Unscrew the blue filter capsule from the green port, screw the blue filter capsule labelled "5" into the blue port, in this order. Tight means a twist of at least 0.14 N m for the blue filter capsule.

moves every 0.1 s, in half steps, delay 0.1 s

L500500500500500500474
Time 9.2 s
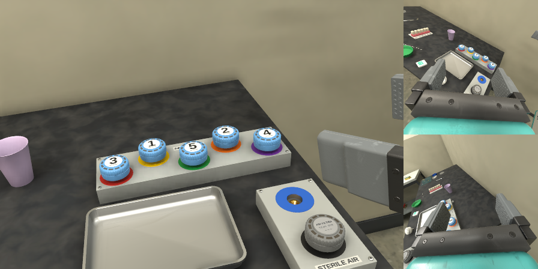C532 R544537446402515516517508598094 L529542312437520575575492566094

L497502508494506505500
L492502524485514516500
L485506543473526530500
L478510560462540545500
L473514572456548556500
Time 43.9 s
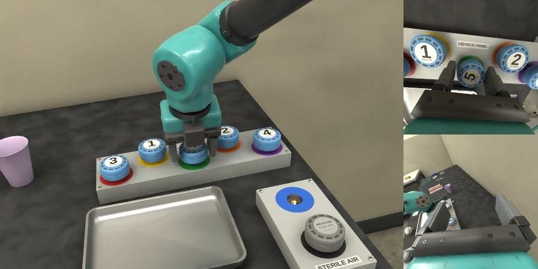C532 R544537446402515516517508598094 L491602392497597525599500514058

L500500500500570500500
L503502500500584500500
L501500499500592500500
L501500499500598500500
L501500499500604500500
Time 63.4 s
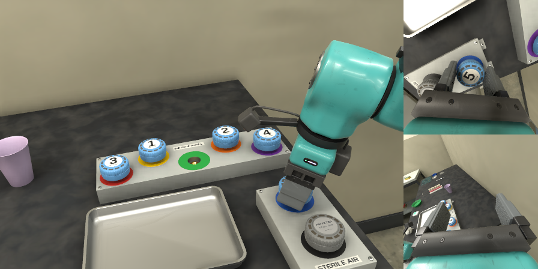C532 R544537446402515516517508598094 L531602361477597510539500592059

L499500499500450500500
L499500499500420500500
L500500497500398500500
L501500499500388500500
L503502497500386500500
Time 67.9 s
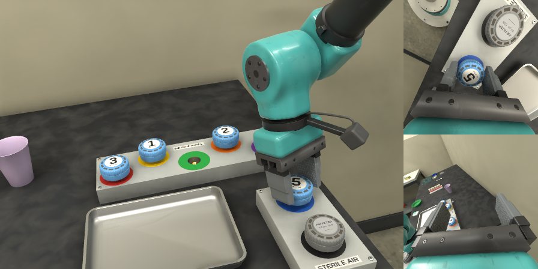C532 R544537446402515516517508598094 L532602360513597478414500449050

L496500498499616501500
L497500500499614501500
L497500500499612501500
L496500501500612503500
L496500501501614501500
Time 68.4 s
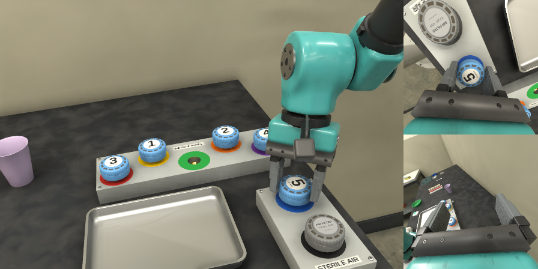C532 R544537446402515516517508598094 L531602360487597478415500553050

L497500503500614500500
L497500503500612500500
L497500503501614501500
L500500503501604501500
L500500503500580500500
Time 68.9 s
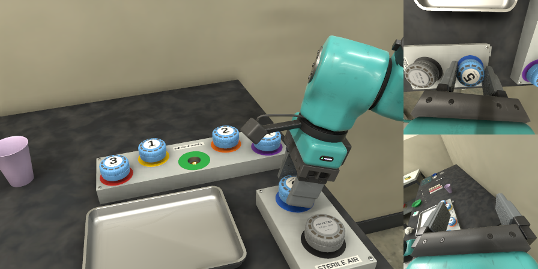C532 R544537446402515516517508598094 L531602361475597502507500600050

L500500503500552500500
L500500500501522501500
hold
hold
L499500501500498500510
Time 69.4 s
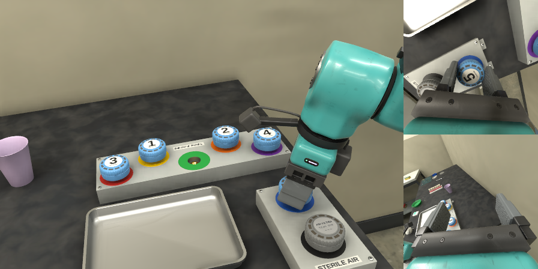C532 R544537446402515516517508598094 L531602361476597510539500592050

L499500501500494500508
L497500500500474500500
L499500499500450500500
L499500499500420500500
L500500497500398500500
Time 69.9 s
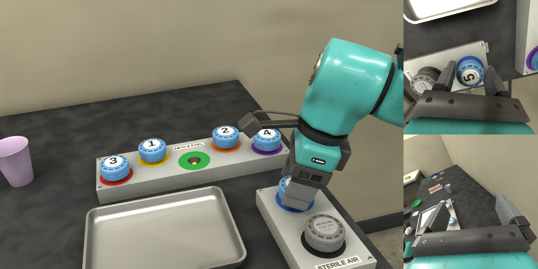C532 R544537446402515516517508598094 L531602361475597503512500599058

L501500499500388500500
L500500497500386500500
L503500497500386500500
L504500499500386500500
L504500499499386499500
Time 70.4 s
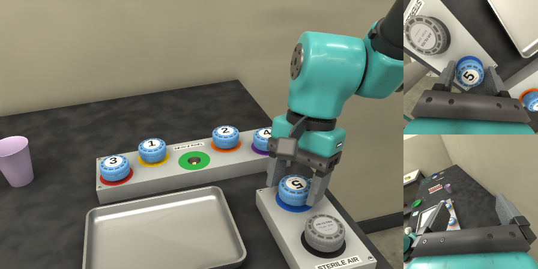C532 R544537446402515516518508598094 L531602360485597480419499558058

L504500499499388499500
L503500500500386500500
L503502500500386500500
L503500500501386499500
L503500503501388499500
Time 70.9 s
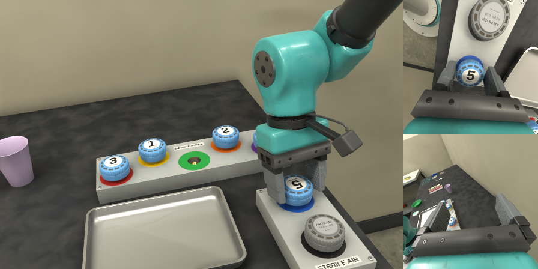C532 R544537446402515516518508598094 L532602360511597477410499456058

L503500503500388497500
L503500503500386497500
L500500503500386500500
L500500503500386500500
L500500503501388499500
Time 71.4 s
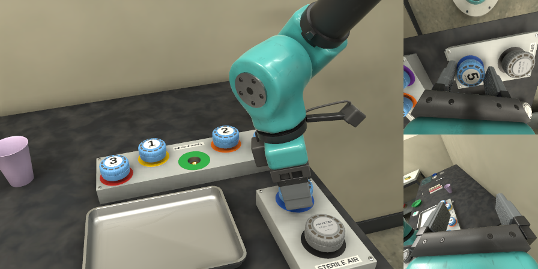C532 R544537446402515516517508598094 L532602361526597499497500400058

L497500503501388499500
L499500501500392500500
L499498501500398500500
L499498501501406501500
L497500500500418500500
